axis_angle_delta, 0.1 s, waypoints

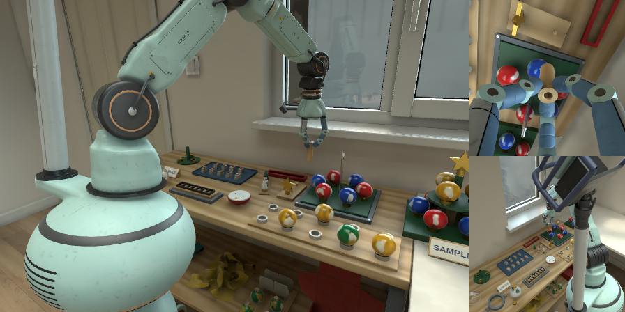R 492 -236 184, 0 0 -100, 97 -22 0, 15, tips 0 -14 146, 14 8 146, -15 9 147. Base. Camera -394 -516 450, 79 52 -32, 54 -84 -4

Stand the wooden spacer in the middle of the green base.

position: -0.7 -7.7 5.5; rotation: 0.73 0.68 0.04 0.3; gripper: 0.0; thumb: 0.0 1.3 -0.6; index: -1.6 -0.9 -0.9; middle: 1.6 -1.0 -1.0
base: 0.0 0.0 0.0
